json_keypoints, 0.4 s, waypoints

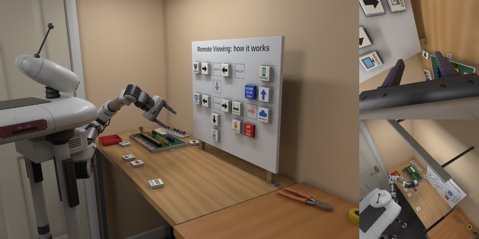R 646 -135 196, 75 -24 -62, -60 17 -78, 68. Base. Camera -317 -1136 523, 70 68 -23, 69 -72 -3
{"arm": {"points": [556.5, -106.9, 270.9, 672.3, -142.7, 230.4, 619.7, -127.7, 161.7]}, "base": [0.0, 0.0, 0.000]}

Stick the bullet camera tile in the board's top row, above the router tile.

{"arm": {"points": [518.8, -39.6, 238.4, 606.1, -66.3, 149.0, 529.9, -44.3, 111.2]}, "base": [-0.2, 0.1, 0.000]}
